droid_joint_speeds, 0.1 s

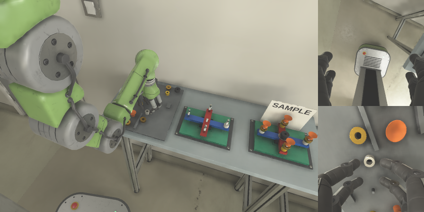R joints 15 -1 17 92 129 136 54, 447 -295 34, 0 0 -100, 51 86 0, 32, tips 19 -25 147, 18 23 147, -18 23 147, -18 -23 147. L joints -17 -35 85 64 118 150 -125, 416 94 168, 0 0 -100, 17 -98 0, 126, tips 18 74 147, 18 -74 147, -18 -74 147, -18 74 147. Torso joints 814. Base. Camera -157 -431 721, 67 10 -74, 15 -99 0

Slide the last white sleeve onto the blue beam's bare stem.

[0.00, 0.00, 0.00, 0.00, 0.00, 0.00, 0.00, 0.76, 0.000, 0.000, 0.000, 0.000, 0.000, 0.000, 0.000, 0.000, 0.000, 0.000, 0.000, 0.000, 0.00, 0.00, 0.00, 0.00, 0.00, 0.00, 0.00, 0.00, 0.000, 0.000, 0.000, 0.000, 0.000, 0.000, 0.000, 0.000, 0.000, 0.000, 0.000, 0.000, 0.000, 0.000, 0.000, 0.00]
